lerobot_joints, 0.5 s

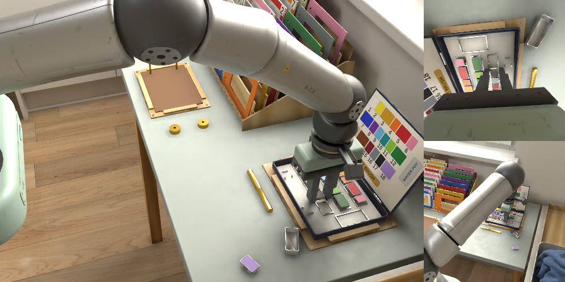R joints 30 65 33 78 -41 49 -75, 648 -107 25, 0 1 -100, -100 0 0, 22. Torso joints 541. Base. Camera 265 -644 726, 23 71 -67, 95 -30 0
{"j1.pos": 29.9, "j2.pos": 65.2, "j3.pos": 33.4, "j4.pos": 77.9, "j5.pos": -40.9, "j6.pos": 49.1, "j7.pos": -75.0, "grip.pos": 20, "t1.pos": 540.9, "forward.pos": 0.0, "left.pos": 0.0, "turn_left.pos": 0.0}

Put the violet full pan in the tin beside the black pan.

{"j1.pos": 30.6, "j2.pos": 63.3, "j3.pos": 34.0, "j4.pos": 79.1, "j5.pos": -40.5, "j6.pos": 50.1, "j7.pos": -76.1, "grip.pos": 20, "t1.pos": 541.0, "forward.pos": -0.2, "left.pos": 0.0, "turn_left.pos": 0.0}
